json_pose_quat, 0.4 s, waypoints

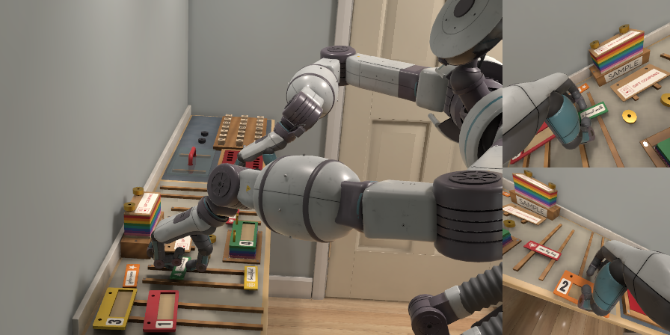R 664 -95 24, 0 14 -99, 100 -6 -1, 12, tips 24 36 134, 26 81 136, 9 54 93. L 798 338 16, 0 -14 -99, -100 2 0, 10, tips 25 -35 133, 27 -78 136, 9 -54 88. Base. Camera 616 1489 681, 3 -94 -35, -100 -5 4
{"right": {"position": [0.664, -0.095, 0.024], "rotation": [0.051, -0.728, -0.682, -0.047], "gripper": 0.012, "thumb": [0.024, 0.036, 0.134], "index": [0.026, 0.081, 0.136], "middle": [0.009, 0.054, 0.093]}, "left": {"position": [0.798, 0.338, 0.016], "rotation": [0.052, 0.700, -0.711, 0.050], "gripper": 0.010, "thumb": [0.025, -0.035, 0.133], "index": [0.027, -0.078, 0.136], "middle": [0.009, -0.054, 0.088]}, "base": [0.000, 0.000, 0.000]}

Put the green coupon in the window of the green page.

{"right": {"position": [0.663, -0.095, 0.024], "thumb": [0.024, 0.035, 0.134], "index": [0.025, 0.081, 0.135]}, "left": {"position": [0.757, 0.290, 0.063], "rotation": [0.050, 0.704, -0.707, 0.048], "gripper": 0.000, "thumb": [0.025, -0.038, 0.132], "index": [0.027, -0.074, 0.134], "middle": [0.009, -0.054, 0.083]}}
